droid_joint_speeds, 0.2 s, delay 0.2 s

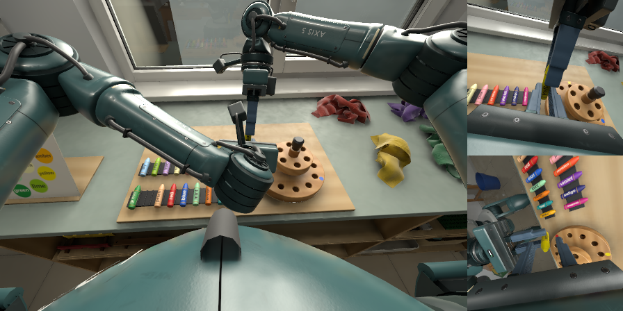R joints 98 19 -92 74 -55 105 -21, 431 -60 196, -49 9 -86, 85 -14 -50, 42. L joints 99 5 -105 126 34 -99 115, 408 -53 168, 85 -14 -50, -16 -99 0, 14. Torso joints 281. Base. Head -3 49. Camera 107 -4 467, 66 -3 -75, -5 -100 0

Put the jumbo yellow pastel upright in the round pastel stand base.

[0.00, -0.01, 0.00, -0.01, 0.00, 0.00, 0.00, 0.90, 0.00, 0.00, 0.00, 0.00, 0.00, 0.00, 0.00, 0.92, 0.000, 0.000, 0.000, 0.00, 0.00, 0.00]
